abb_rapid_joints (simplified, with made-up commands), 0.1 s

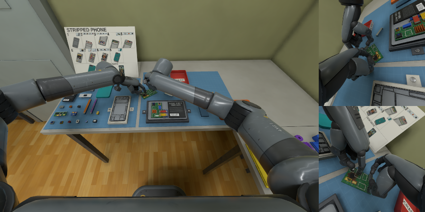R joints 58 24 -60 80 39 -59 38, 669 48 833, 2 1 -100, 88 47 2, 5, tips 16 31 108, 25 61 109, 6 45 63, -14 43 56. L joints 65 60 -76 95 89 -40 -9, 628 142 816, -2 2 -100, -58 82 3, 0, tips 35 -77 95, 29 -110 121, 6 -40 65, -13 -38 59. Torso joints 590. Base. Head 0 52. Camera 124 0 1339, 62 0 -78, -1 -100 0
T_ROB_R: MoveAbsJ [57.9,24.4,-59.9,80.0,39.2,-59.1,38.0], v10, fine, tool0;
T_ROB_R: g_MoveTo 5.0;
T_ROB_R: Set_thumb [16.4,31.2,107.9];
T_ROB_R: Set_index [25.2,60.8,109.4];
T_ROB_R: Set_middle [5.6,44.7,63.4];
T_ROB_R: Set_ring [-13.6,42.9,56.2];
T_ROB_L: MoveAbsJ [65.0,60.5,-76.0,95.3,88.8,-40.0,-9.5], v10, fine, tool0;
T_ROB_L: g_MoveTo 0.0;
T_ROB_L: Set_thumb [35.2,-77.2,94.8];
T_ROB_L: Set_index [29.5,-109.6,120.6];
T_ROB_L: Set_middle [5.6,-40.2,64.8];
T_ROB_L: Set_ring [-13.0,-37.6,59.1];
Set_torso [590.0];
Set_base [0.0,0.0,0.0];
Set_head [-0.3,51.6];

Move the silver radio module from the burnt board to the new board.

T_ROB_R: MoveAbsJ [57.1,29.0,-58.5,85.1,46.4,-58.3,28.4], v300, fine, tool0;
T_ROB_R: g_MoveTo 0.0;
T_ROB_R: Set_thumb [20.4,45.2,100.9];
T_ROB_R: Set_index [24.2,47.8,101.4];
T_ROB_R: Set_middle [5.6,44.6,63.1];
T_ROB_R: Set_ring [-13.5,43.1,56.0];
T_ROB_L: MoveAbsJ [65.3,59.6,-76.9,94.3,88.2,-41.2,-9.1], v80, fine, tool0;
T_ROB_L: Set_thumb [35.7,-77.2,94.8];
T_ROB_L: Set_index [28.5,-100.5,123.7];
T_ROB_L: Set_middle [5.6,-39.9,65.4];
T_ROB_L: Set_ring [-12.8,-37.5,59.6];
Set_head [-0.3,51.4];
